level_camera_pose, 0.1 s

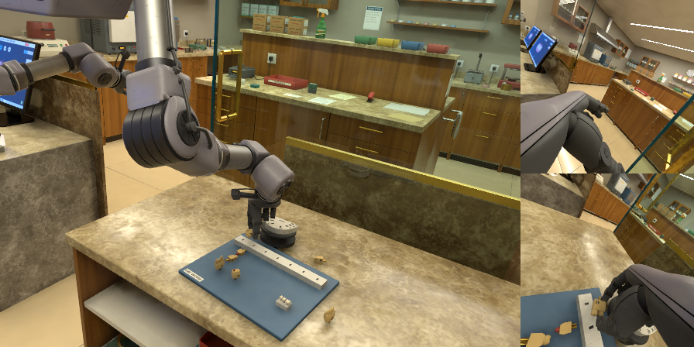R 32 526 863, 1 100 -3, -13 3 99, 10, tips 15 29 124, 22 64 125, 5 44 70, -11 41 62, -27 38 57. L -346 270 1293, 74 47 47, 52 3 -85, 96, tips 15 12 123, 26 -105 124, 5 -106 125, -16 -106 122, -40 -102 103. Base. Camera 580, 3 39 92, 100 -9 0
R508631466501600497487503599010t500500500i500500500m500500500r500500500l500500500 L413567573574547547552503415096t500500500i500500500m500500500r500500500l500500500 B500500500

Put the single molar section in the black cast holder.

R505632472502600499500501600000t501505499i500496499m500499498r500500497l500500499
